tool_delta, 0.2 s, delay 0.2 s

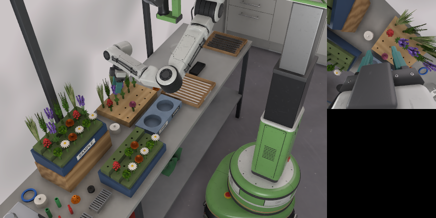R -299 1201 1402, -25 96 -8, -30 0 95, 56. Base. Camera 2192, -3 70 71, 100 5 0

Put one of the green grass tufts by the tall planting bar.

R505606487499497504500 B500500500
